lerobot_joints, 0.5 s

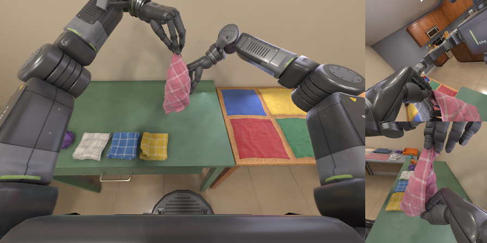R joints 91 25 -86 66 130 -74 -24, 496 -29 1074, -47 16 -87, 33 94 0, 0, tips 15 41 125, 21 53 126, 4 52 127, -12 47 122, -28 49 109. L joints 96 14 -65 42 143 -101 -71, 499 19 1232, -25 -43 -87, 41 76 -50, 0, tips 14 -41 125, 21 -53 126, 4 -49 126, -12 -46 121, -28 -49 109. Torso joints 333. Base. Head 0 52. Camera 77 -1 1416, 60 0 -80, 0 -100 0
{"right_j1.pos": 91.1, "right_j2.pos": 25.2, "right_j3.pos": -85.6, "right_j4.pos": 65.7, "right_j5.pos": 130.4, "right_j6.pos": -74.4, "right_j7.pos": -24.2, "right_grip.pos": 0, "right_thumb_x.pos": 15.0, "right_thumb_y.pos": 40.5, "right_thumb_z.pos": 125.5, "right_index_x.pos": 20.8, "right_index_y.pos": 52.7, "right_index_z.pos": 126.3, "right_middle_x.pos": 4.5, "right_middle_y.pos": 52.3, "right_middle_z.pos": 126.5, "right_ring_x.pos": -12.4, "right_ring_y.pos": 47.3, "right_ring_z.pos": 122.1, "right_little_x.pos": -27.8, "right_little_y.pos": 49.0, "right_little_z.pos": 109.1, "left_j1.pos": 96.0, "left_j2.pos": 13.9, "left_j3.pos": -65.5, "left_j4.pos": 41.9, "left_j5.pos": 142.6, "left_j6.pos": -100.5, "left_j7.pos": -71.4, "left_grip.pos": 0, "left_thumb_x.pos": 14.0, "left_thumb_y.pos": -41.2, "left_thumb_z.pos": 125.5, "left_index_x.pos": 21.0, "left_index_y.pos": -52.8, "left_index_z.pos": 126.4, "left_middle_x.pos": 3.5, "left_middle_y.pos": -49.0, "left_middle_z.pos": 125.5, "left_ring_x.pos": -12.4, "left_ring_y.pos": -46.5, "left_ring_z.pos": 121.1, "left_little_x.pos": -28.0, "left_little_y.pos": -48.7, "left_little_z.pos": 109.0, "t1.pos": 332.7, "forward.pos": 0.0, "left.pos": 0.0, "turn_left.pos": 0.0, "pan.pos": 0.0, "tilt.pos": 51.9}

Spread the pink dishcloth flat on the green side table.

{"right_j1.pos": 91.4, "right_j2.pos": 31.8, "right_j3.pos": -84.9, "right_j4.pos": 73.4, "right_j5.pos": 128.6, "right_j6.pos": -67.5, "right_j7.pos": -18.3, "right_grip.pos": 0, "right_thumb_x.pos": 19.2, "right_thumb_y.pos": 73.6, "right_thumb_z.pos": 109.7, "right_index_x.pos": 19.5, "right_index_y.pos": 32.9, "right_index_z.pos": 117.8, "right_middle_x.pos": 4.9, "right_middle_y.pos": 42.1, "right_middle_z.pos": 121.3, "right_ring_x.pos": -12.4, "right_ring_y.pos": 47.2, "right_ring_z.pos": 122.1, "right_little_x.pos": -27.7, "right_little_y.pos": 49.9, "right_little_z.pos": 109.1, "left_j1.pos": 94.0, "left_j2.pos": 23.4, "left_j3.pos": -65.8, "left_j4.pos": 57.9, "left_j5.pos": 139.6, "left_j6.pos": -86.8, "left_j7.pos": -59.5, "left_grip.pos": 0, "left_thumb_x.pos": 19.3, "left_thumb_y.pos": -74.8, "left_thumb_z.pos": 109.0, "left_index_x.pos": 19.2, "left_index_y.pos": -32.8, "left_index_z.pos": 117.7, "left_middle_x.pos": 5.0, "left_middle_y.pos": -40.2, "left_middle_z.pos": 120.2, "left_ring_x.pos": -12.5, "left_ring_y.pos": -46.4, "left_ring_z.pos": 121.2, "left_little_x.pos": -27.9, "left_little_y.pos": -48.6, "left_little_z.pos": 109.0, "t1.pos": 332.7, "forward.pos": 0.2, "left.pos": 0.0, "turn_left.pos": 0.0, "pan.pos": -0.1, "tilt.pos": 51.9}
